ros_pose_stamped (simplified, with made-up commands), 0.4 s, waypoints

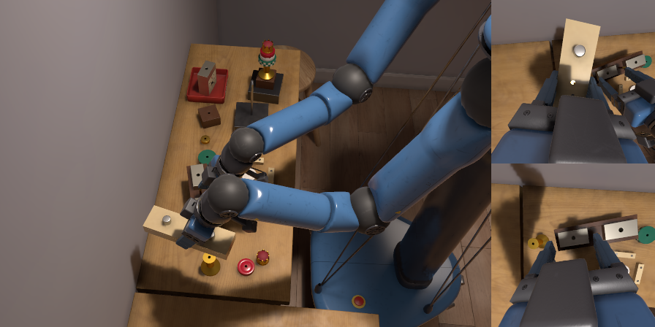R 575 142 135, 42 10 -90, 22 -98 0, 75. L 595 273 221, 41 -13 -90, -30 -95 0, 56. Base. Camera 450 776 1204, 3 -57 -82, -100 -5 0
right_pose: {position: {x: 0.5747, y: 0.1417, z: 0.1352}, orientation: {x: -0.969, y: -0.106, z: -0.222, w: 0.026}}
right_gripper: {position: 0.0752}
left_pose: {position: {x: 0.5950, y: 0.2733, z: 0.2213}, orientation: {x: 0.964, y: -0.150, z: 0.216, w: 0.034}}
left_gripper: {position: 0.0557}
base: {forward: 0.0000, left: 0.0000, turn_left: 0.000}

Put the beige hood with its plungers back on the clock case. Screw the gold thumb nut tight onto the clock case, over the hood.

right_pose: {position: {x: 0.5373, y: 0.0897, z: 0.1752}, orientation: {x: -0.969, y: -0.110, z: -0.222, w: 0.026}}
left_pose: {position: {x: 0.5991, y: 0.1934, z: 0.2113}, orientation: {x: 0.916, y: -0.335, z: 0.208, w: 0.076}}
left_gripper: {position: 0.0457}
base: {forward: -0.0004, left: -0.0001, turn_left: 0.000}
